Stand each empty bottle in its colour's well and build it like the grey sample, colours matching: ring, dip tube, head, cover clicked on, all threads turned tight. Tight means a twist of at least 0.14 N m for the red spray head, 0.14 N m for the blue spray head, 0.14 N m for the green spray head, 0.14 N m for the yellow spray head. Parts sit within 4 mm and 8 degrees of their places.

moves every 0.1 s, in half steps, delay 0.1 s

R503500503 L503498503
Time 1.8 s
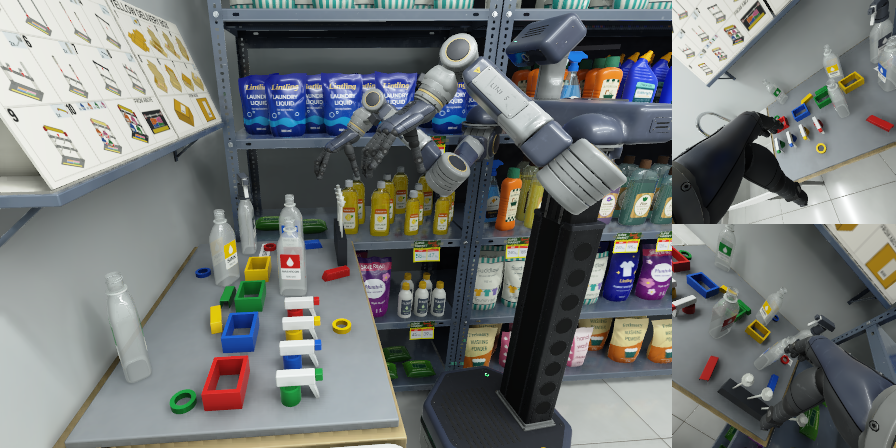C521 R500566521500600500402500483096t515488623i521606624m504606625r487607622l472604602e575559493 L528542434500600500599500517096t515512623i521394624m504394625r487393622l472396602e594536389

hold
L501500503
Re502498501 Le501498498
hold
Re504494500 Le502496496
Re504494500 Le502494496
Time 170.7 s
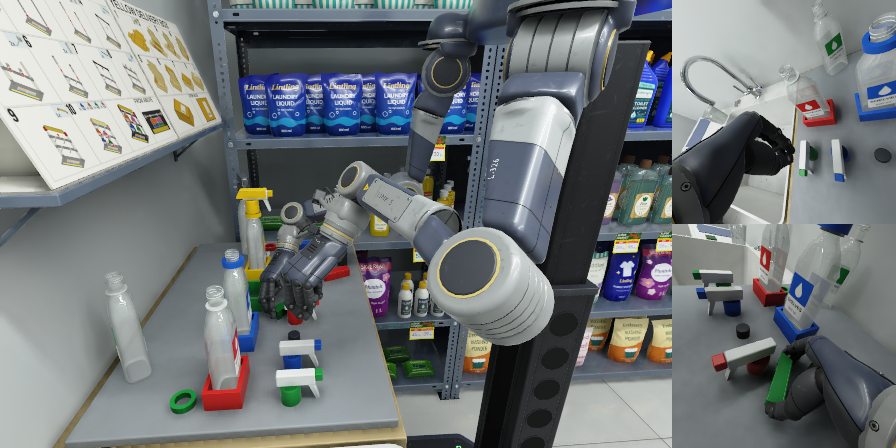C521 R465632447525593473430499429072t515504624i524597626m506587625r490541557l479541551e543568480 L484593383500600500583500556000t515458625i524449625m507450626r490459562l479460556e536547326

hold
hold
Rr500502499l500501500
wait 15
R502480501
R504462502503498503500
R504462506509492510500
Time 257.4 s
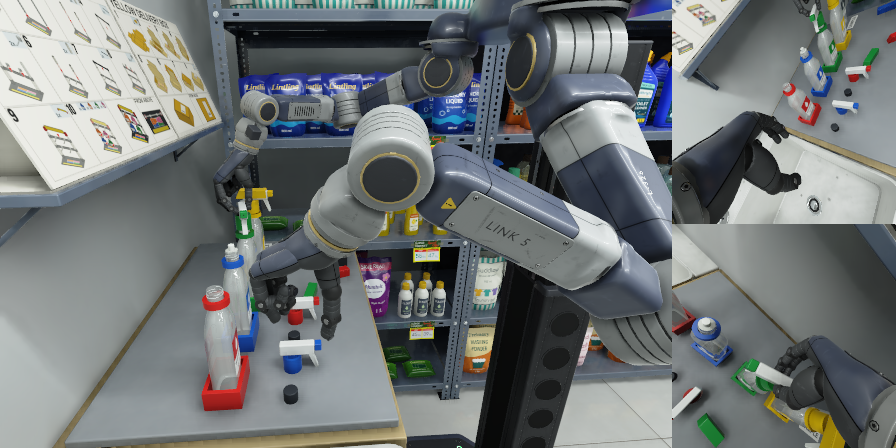C521 R440570457522597501403522489013t514531624i525559625m508560625r490543556l478541551e507519519 L487567340500600500584500445057t515489625i524417626m506417626r490460566l479461559e575552320

R505502504500608500500e471506455
R505502504500608500500
R507502505501608498500e469508441
R507502503501600498500e473506442
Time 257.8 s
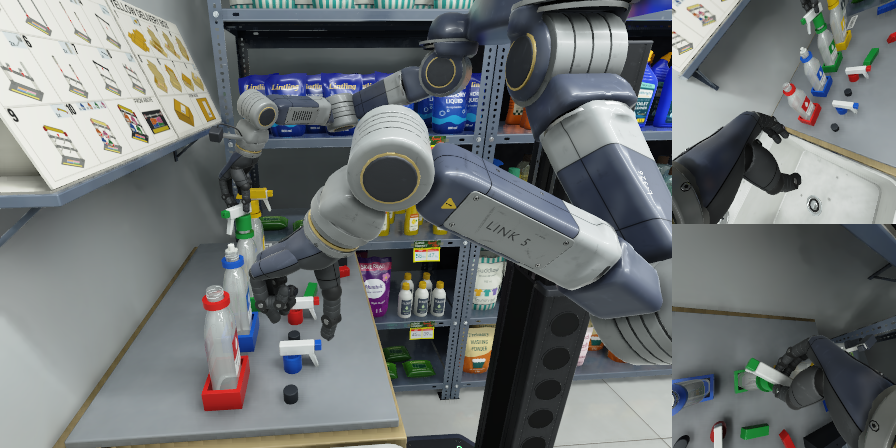C521 R440570457516597484425522562013t515531624i525559625m508560625r490543556l478541551e501520511 L487567340500600500584500445057t515489625i524417626m506417626r490460566l479461559e575552320

R508502501503586499500e479508447
R506502501501554498500e487506464
R504502502500522500500
R504502502
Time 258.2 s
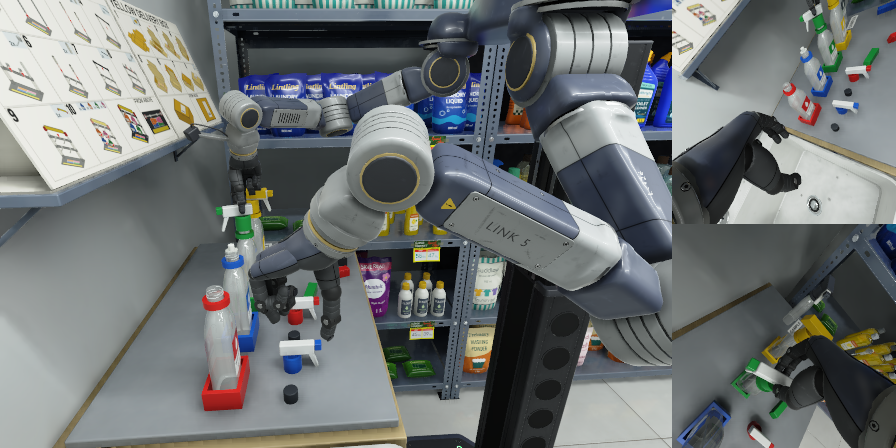C521 R440570457505598479474522594013t515531624i525559625m508560625r490543556l478541551e497521501 L487567340500600500584500445057t515489625i524417626m506417626r490460566l479461559e575551320

hold
Rt505525491i497488496m498489496
R504500502t502511497i499495498m499495498
R502498501t500499500i500501500m501500500
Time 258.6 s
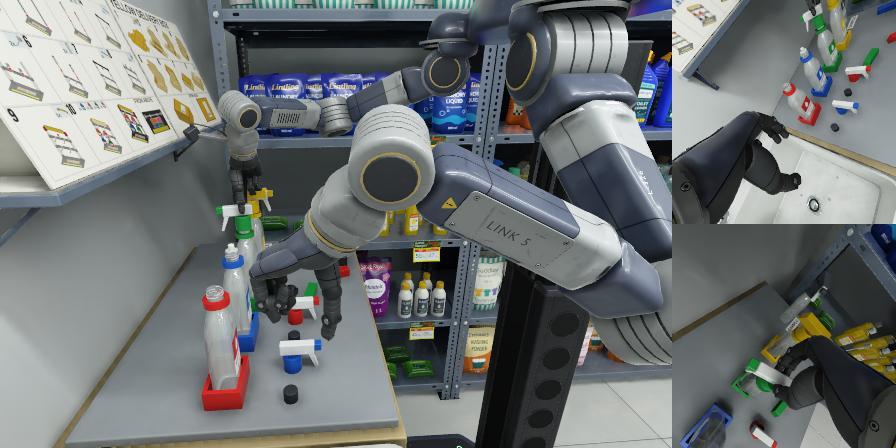C521 R440570457503598479477522595013t515531624i525559625m507560625r490543556l478541551e497521501 L487567340500600500584500445057t515489625i524417626m506417626r490460566l479461559e575552320

R502498501t500498500i500501500m501502500
R504496502t500497500i500503500m500503500
R504484502t500497500i500504500m500504500
R504470502500498500500t500491500i500511500m500510500r500499502l501499503
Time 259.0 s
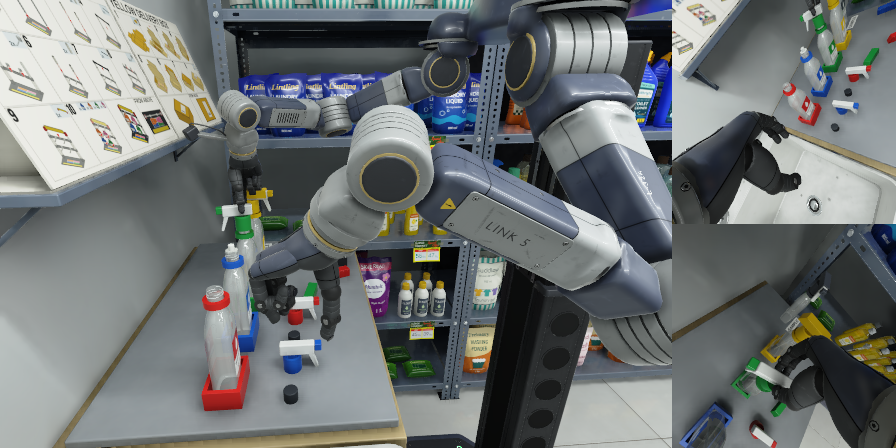C521 R440570457504598479476522595018t515528624i525561625m508562625r490543556l478541551e497521501 L487567340500600500584500445057t515489625i524417626m506417626r490460566l479461559e575552320

R502466501500480500500t500493500m499509500r500497504
R500468500500458500500i499507500m499507500r500498506l501498506
R500478500500432500500r500499503l500499504e510482537
R498492499500410500500r500500502e518482549
